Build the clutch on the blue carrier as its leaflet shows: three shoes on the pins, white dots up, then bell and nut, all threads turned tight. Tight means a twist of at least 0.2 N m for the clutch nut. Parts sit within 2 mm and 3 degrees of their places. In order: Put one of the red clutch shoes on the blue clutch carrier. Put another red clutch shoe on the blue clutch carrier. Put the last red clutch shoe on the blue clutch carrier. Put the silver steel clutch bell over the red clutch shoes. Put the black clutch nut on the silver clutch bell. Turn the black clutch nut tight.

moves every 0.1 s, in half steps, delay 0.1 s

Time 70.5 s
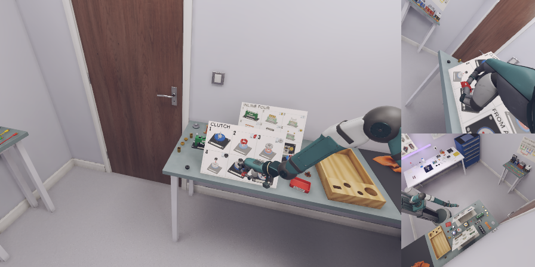C533 R562677435476593528439463570002t518534606i519557608m506545563e625563369

B431499512
B432499512
B434499512
B437499511
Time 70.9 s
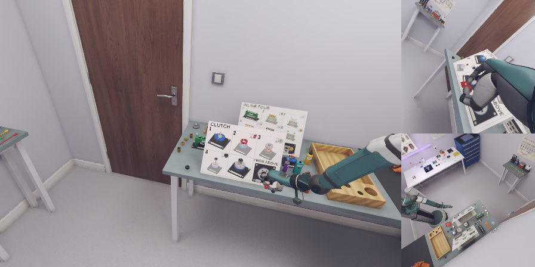C533 R587677415475593526436463567002t518534606i519557608m506545563e656563349

B440499510
B441500510
B444500510
B447499511
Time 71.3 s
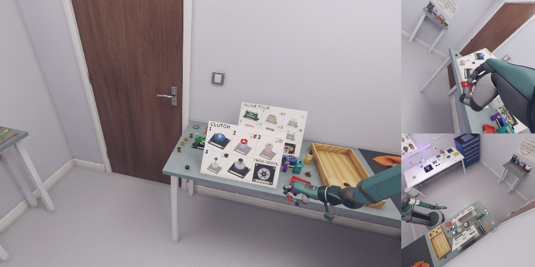C533 R608677400474593526434463565002t518534606i519557608m506545563e678563337

B449499510
B453500507
B456500507
B459500508
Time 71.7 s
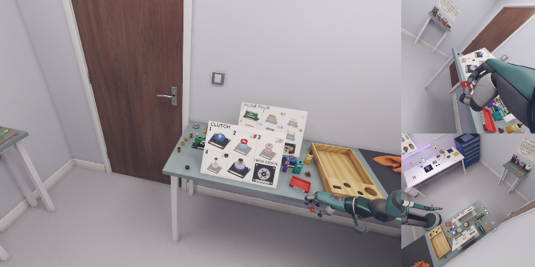C533 R623677389473593525432463563002t518534606i519557608m506545563e692563329

B463500508
B467500507
B470500506
B473500505
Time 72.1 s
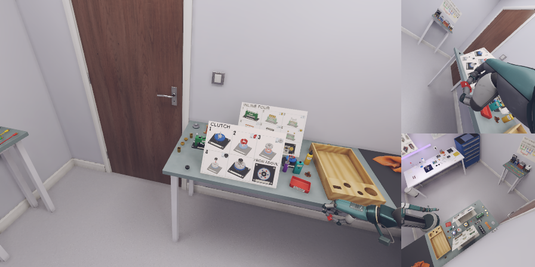C533 R637677379473593524430463562002t518534606i519557608m506545563e709563320

B477500504
B481500504
B486500503
B490500503
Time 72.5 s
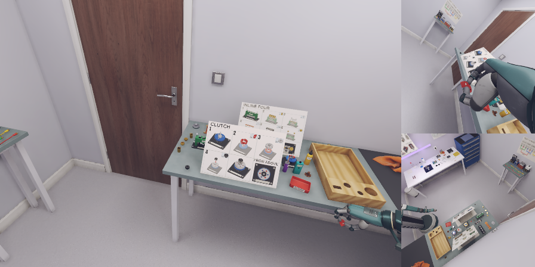C533 R644677375472593524430463561002t518534606i519557608m506545563e716563317

B493500502
hold
B503500495
B511500485
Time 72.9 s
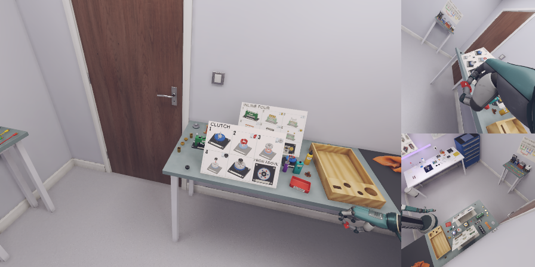C533 R647677373472593524429463561002t518534606i519557608m506545563e719563316

B519499473
R499502504 B526499463
B533499454
B539498445
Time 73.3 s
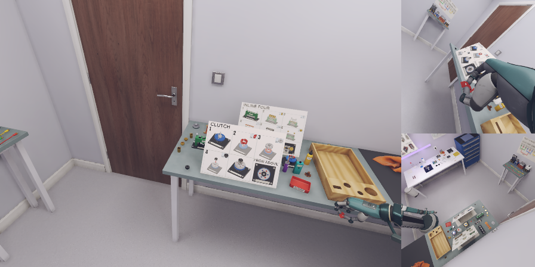C533 R649677390475593527436463567002t518534606i519557608m506545563e715563328

R499502502 B544497436
B549497430
B552497427
B552496425
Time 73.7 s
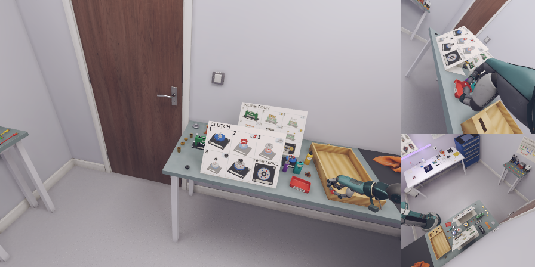C533 R659677424481593531450463579002t518534606i519557608m506545563e711563351

R502500501 B553496423
R504500501500500500500 B552496426
B550496429
B546497434
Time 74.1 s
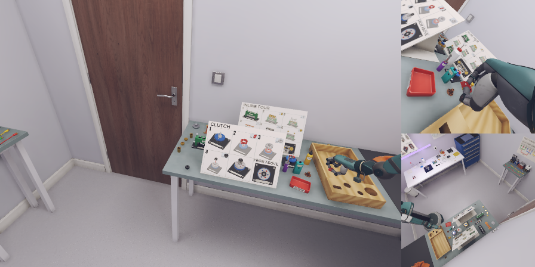C533 R680677460489593535470464588002t518534606i519557608m506545563e713563377

B541497442
R500498498 B536498448
B530498458
B523499468
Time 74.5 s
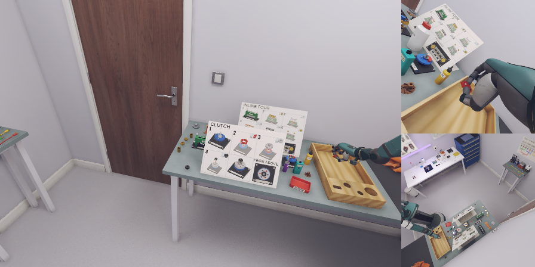C533 R699677483495593536486464592002t518534606i519557608m506545563e718563394

R500498498 B515499480
B506499490
R498498496
hold
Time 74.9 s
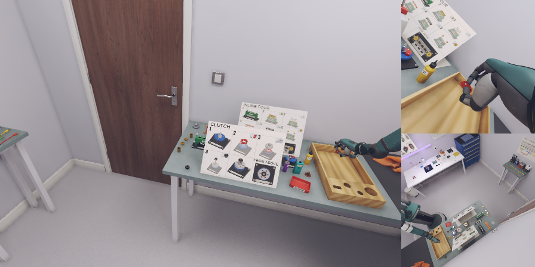C533 R705677489496593536490464593002t518534606i519557608m506545563e719563398

hold
Ri501492496
hold
hold
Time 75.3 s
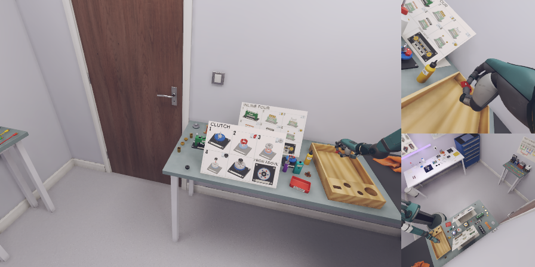C533 R706677489496593536490463593002t518534606i519557608m506545563e719563398

hold
hold
R470504503500492496500
R438508506500486494500
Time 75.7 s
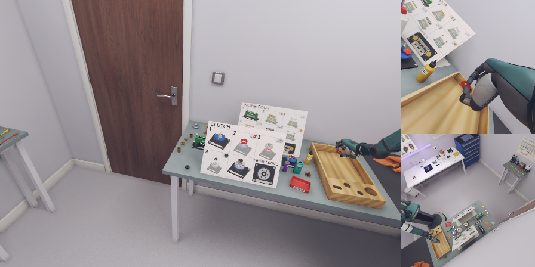C533 R705677489497593536490463593002t518534606i518557608m506545563e718563398

R418512509500480490500
R408514509502478488500
R404512509500476486500
R402512509497474484500
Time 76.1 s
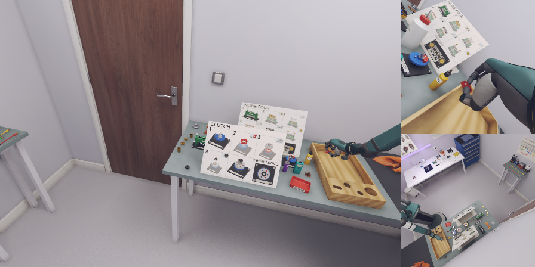C533 R687680491498593536473465590002t518534606i518557608m506545563e709568399

R400514511495474484500
R402518513493476484500
R406520515489476482500
R410524515485476480500
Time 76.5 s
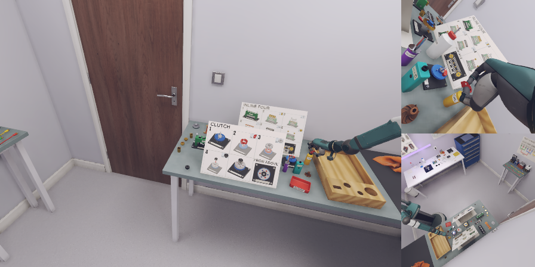C533 R667683494504595532452474584002t518534606i518557608m506545563e700575400

R419530517483478481500
R427534516481482483500
R442534512486486488500
R462530507490492492500
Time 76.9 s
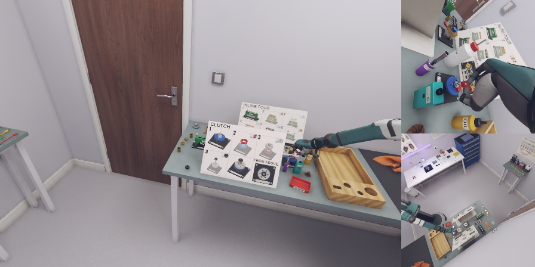C533 R651690497513597520437493577002t518534606i518557608m506545563e693590401

R480518503494496496500
R492506500
hold
hold
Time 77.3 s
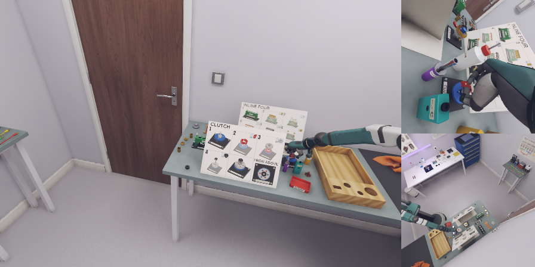C533 R647694498516597517435498576002t518534606i518557608m506545563e691595401

R502514500502498500500
R502528500
R502530500
R502524500
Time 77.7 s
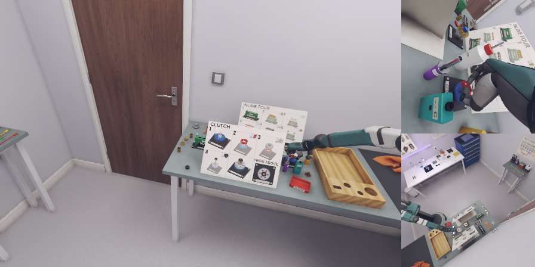C533 R647698498516597518434497575002t518534606i518557608m506545563e691599402

R500512500
R500504500
hold
hold
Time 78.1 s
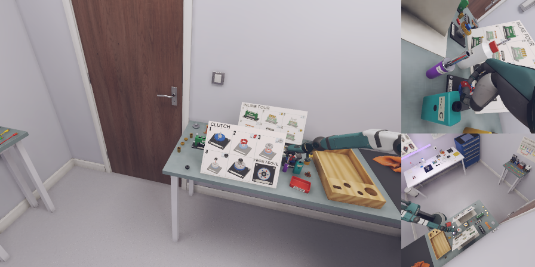C533 R647700498516597518434497575002t518534606i518557608m506545563e691600402

R500502500498498498500
R500506498
R500508498
R500508500
R502510500t500507496
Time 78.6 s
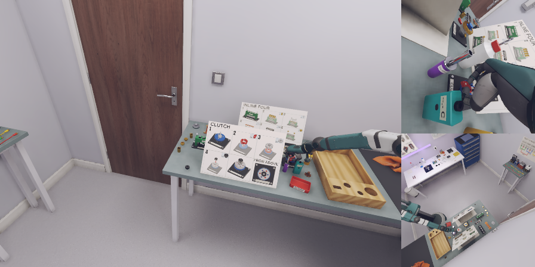C533 R647701497517597517434498575002t518534606i518557608m506545563e691602402

R502512500t500504497i501495498m500501499
R500508500i501496498m500501500
hold
Rm500500501
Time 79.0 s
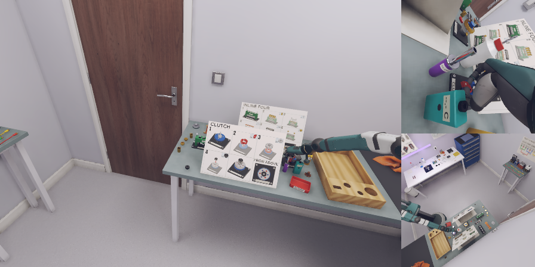C533 R647703497517597517434498575003t518534606i519558608m506545563e691604402

Rt500503498
Ri500497499
Rt500501500i500499500
Rt500499500i500501500
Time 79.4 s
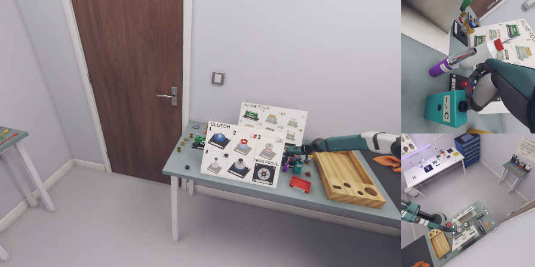C533 R647703497517597517434498575003t518534606i518558608m506545563e691604402

Rt500497500i500503500
Rt500495500i500505500
Rt500496500
Rt500499500
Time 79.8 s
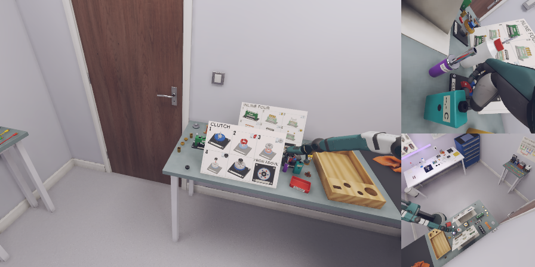C533 R647703497517597517434498575009t518530606i518562608m506545563e691604402

hold
R500498500
R500488500
R502476500t500495500i499507499m500499503
R502464502500504504500t498483504i497518502m500499506
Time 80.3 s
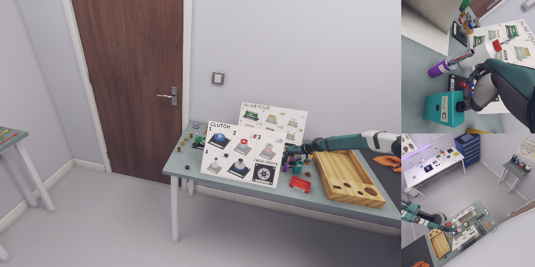C533 R647701498517597517434498575010t518529606i518564609m506545564e691603402

R500458504502508508500t498482512i497524515m500498507
R500466506504512514500t498481516i498517516m500500506
R500478510505518518500t501488512m500500505
R500484512505518520500i500503503
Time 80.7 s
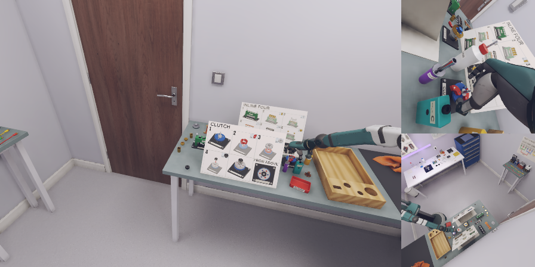C533 R647693499509598519442490581046t516505623i515589624m506544572e692594402

R500486510505518520500t500499501i500502501
R498484508505518522500t500499501
R496486508503518522500
R496488510503518522500t499499500
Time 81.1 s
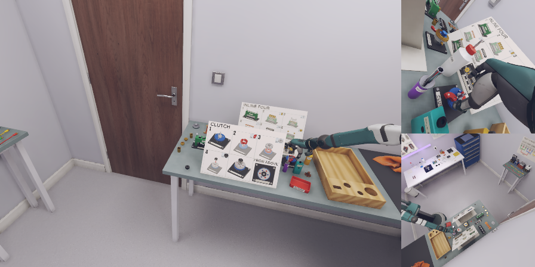C533 R646690501497598521454480586049t517503624i515591625m506544574e693592402

R496492510503518524500
R494494510501518524500
R492496512501516522500
R489502516499516522500
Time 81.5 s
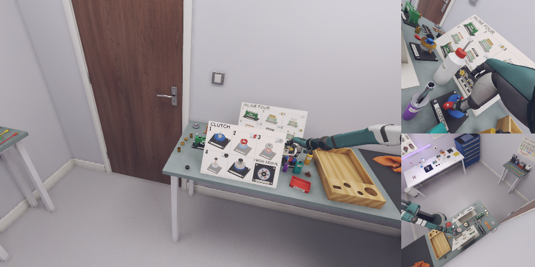C533 R644688504481595524472472592049t516503624i515591625m506544574e693593402

R489508518499516524500
R489520520499516522500
R491528520499512520500
R494530512498508512500
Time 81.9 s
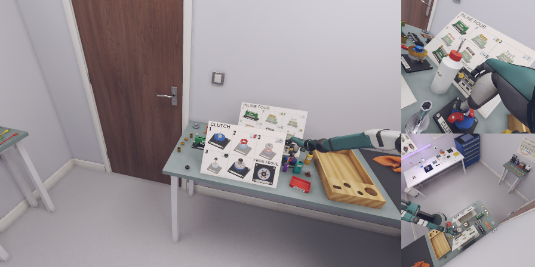C533 R642691507470592524486470594049t516503624i515591625m506544574e693599403

R500526500
R503516482
R509506468
R519500465
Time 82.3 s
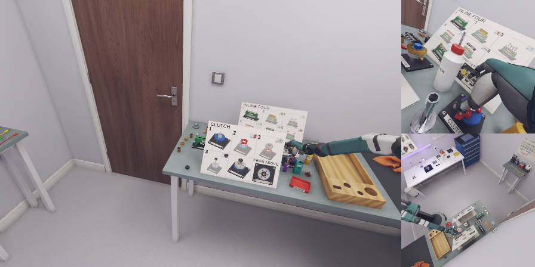C533 R642696506467591525489470595049t516503624i515591625m506544574e693604403

R529500471500502500500
R537500483500504500500
R540500493500504500500
R540500505500506500500
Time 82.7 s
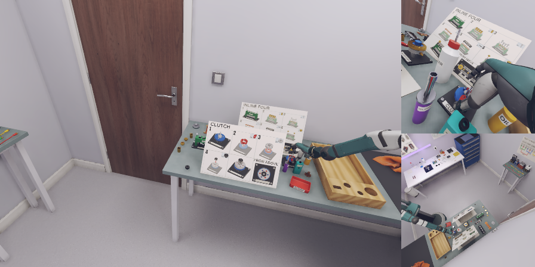C533 R648696501467591526491470595049t516503624i515591625m506544574e694596403

R537500517500506500500
R529500521
R519500519498504500500
R511500518
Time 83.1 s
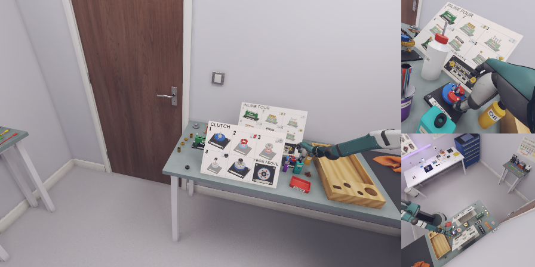C533 R655696504469591527495470595049t516503624i515591625m506544574e698595404

R505498516
R503498516
R500500512
R496500504
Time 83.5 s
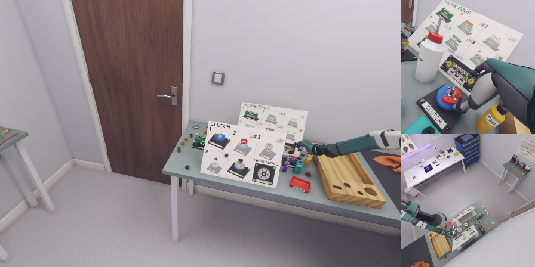C533 R656696508469591527496470595050t515502624i515591625m506544574e699598405

R494498496
R494492490502498500500
R496484488
R498474496
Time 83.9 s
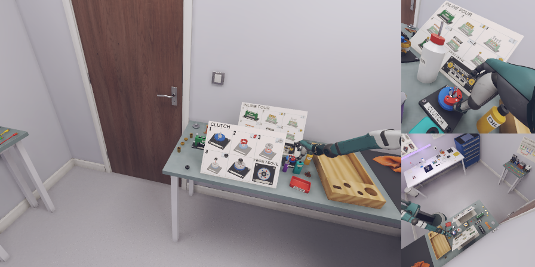C533 R655695506469591527495470595050t515502624i515591625m506544574e698597404

R500464510
R503464532498502500500
R503468544
R503482530500502500500
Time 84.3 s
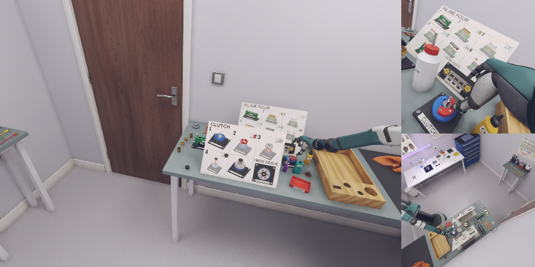C533 R655687510469591527496470595050t515503624i515591625m506544574e699594404

R502494512
hold
R502500500
R504496498t500502499i500496496
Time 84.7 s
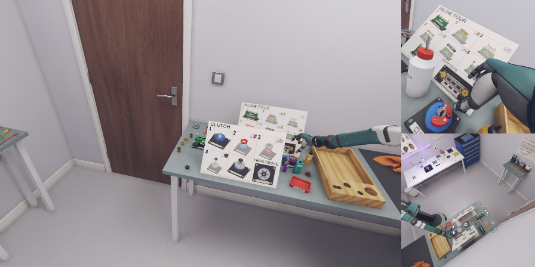C533 R655686513469591527496470595050t515503624i515591625m506544574e699595405

R512476488504496492500t501508493i501488482
R523454475507490484500t501512484i501489483
R533436465511488480500t500510484i501491488
R537428461511488480500t500509489i501491497
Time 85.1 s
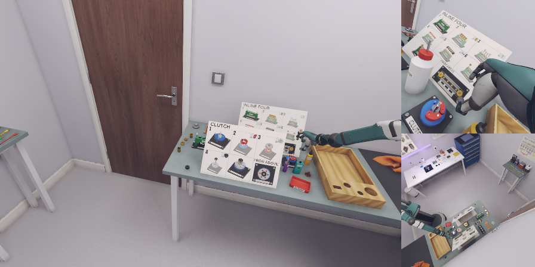C533 R660677509476592531488465593030t516515610i516577608m506544574e701582402

R537424459507490480500t500506497i500500499
R537424459505490482500t500504498i500497499m500500499
R537424461504494486500t500503499i500496500m500500501
R537422461502498490500i501496501m500500501
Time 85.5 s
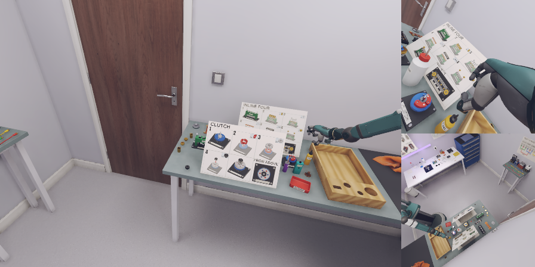C533 R668663501485593535478462590022t516521606i517573607m506544574e704567397

R535422461500500494500t501502500i500498501
R535422461498502496500t501500500
R535422463t500502500i500496499m500500498
R537420463498504498500i500499500m500500499
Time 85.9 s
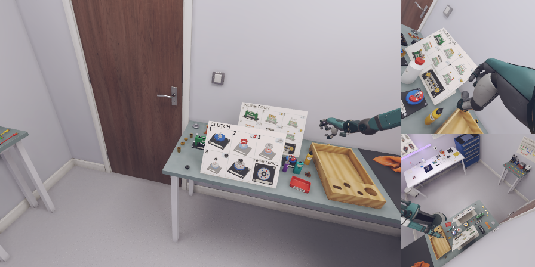C533 R677643491489593536477463590018t517523606i517569608m506544574e710547384

R537422463t500502500i500497499
R533428465498502498500i500502500m500500501
R521456479
R508484494500500498500
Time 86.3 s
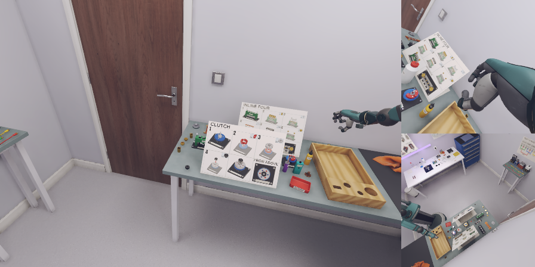C533 R683629484491593535478464590016t517525606i517569607m506544574e714536373

hold
R500502502
hold
hold
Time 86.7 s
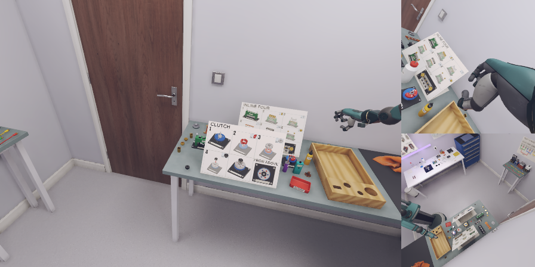C533 R683629484492593535478464590016t517525606i517569607m506544574e714536373

B500500503
B500500512
B499500526
R498500498 B499500540
